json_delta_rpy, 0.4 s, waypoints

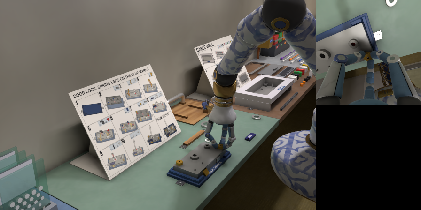R 401 11 872, 1 0 -100, -87 -50 -1, 15, tips 0 -17 146, 13 7 146, -8 12 145. Base. Camera 136 1042 1426, 41 -84 -36, -90 -43 -2

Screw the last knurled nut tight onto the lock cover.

{"arm": {"position": {"x": -0.4, "y": 0.5, "z": -1.0}, "rotation": {"roll": 0.1, "pitch": 0.4, "yaw": -5.9}, "grip": 0.00, "thumb": {"thumb_x": 1.0, "thumb_y": 10.2, "thumb_z": -4.0}, "index": {"index_x": -15.5, "index_y": -1.2, "index_z": -6.6}, "middle": {"middle_x": 6.6, "middle_y": -13.9, "middle_z": -5.9}}, "base": {"forward": 0.1, "left": 0.0, "turn_left": 0.0}}
